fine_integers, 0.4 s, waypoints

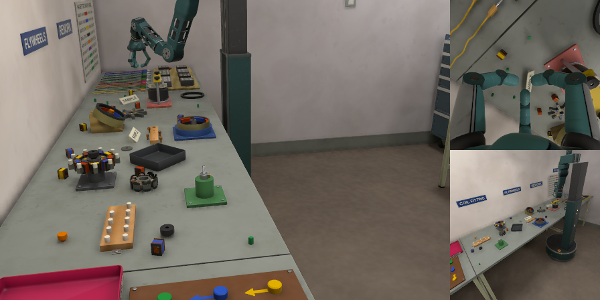R 351 -340 945, -1 0 -100, -35 94 1, 23, tips 0 -20 136, 17 10 136, -17 10 137. Base. Camera 301 2089 1321, -16 -93 -34, -98 18 -2
35113,-33973,94550,5576,-30868,-81,2321,0,-2012,13621,1724,995,13642,-1705,984,13665,0,0,0

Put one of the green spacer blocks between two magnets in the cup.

30191,-37526,82448,3636,-31189,1,2315,0,-2003,13629,1758,984,13674,-1717,1018,13681,1,0,4
